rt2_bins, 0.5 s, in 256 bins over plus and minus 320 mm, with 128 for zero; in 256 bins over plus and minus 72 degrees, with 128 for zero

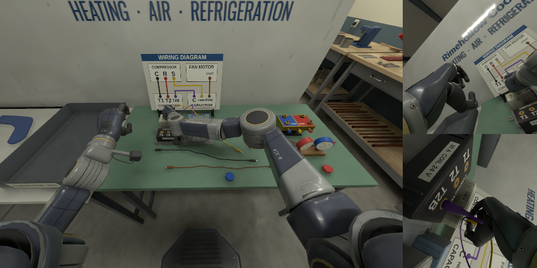R 708 124 85, 85 -33 -41, 34 94 -6, 1, tips 16 34 106, 19 56 109, 7 45 64, -10 43 57, -22 42 52. L 499 260 233, 81 1 -58, -58 0 -81, 16, tips 17 -25 106, 17 -68 108, 6 -44 74, -10 -40 66, -21 -39 60. Base. Camera 111 0 569, 67 -2 -74, -2 -100 0

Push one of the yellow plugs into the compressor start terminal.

0 126 128 132 128 128 128 255 128 127 128 128 129 128 128 128 128 128 128 128 128 128 128 128 128 128 128 128 128 213 128 128 128 128 128 128 128 128 128 128 128 128 128 128 128 128 128 128
